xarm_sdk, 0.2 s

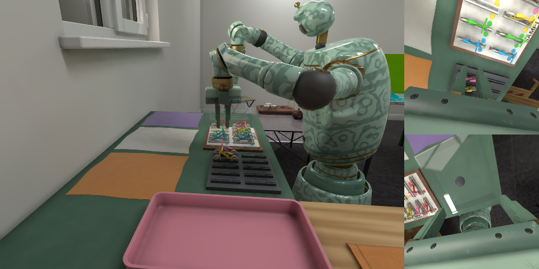R 494 -75 198, 0 0 -100, 0 -100 0, 110. L 510 338 105, -3 -2 -100, -98 -17 3, 19. Base. Camera 441 1092 346, 17 -92 -35, -98 -18 1
right.set_servo_cartesian([493.8, -74.8, 198.3, 180.0, 0.1, 0.0])
right.set_gripper_position(850)
left.set_servo_cartesian([510.1, 337.7, 105.1, 178.2, -0.6, -80.1])
left.set_gripper_position(147)
base.move(0.0, 0.0, 0.0)

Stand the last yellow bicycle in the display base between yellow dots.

right.set_servo_cartesian([493.7, -74.7, 198.3, 180.0, 0.0, 0.0])
left.set_servo_cartesian([506.1, 347.3, 105.4, 178.2, -0.6, -89.6])
base.move(0.1, -0.1, 0.0)
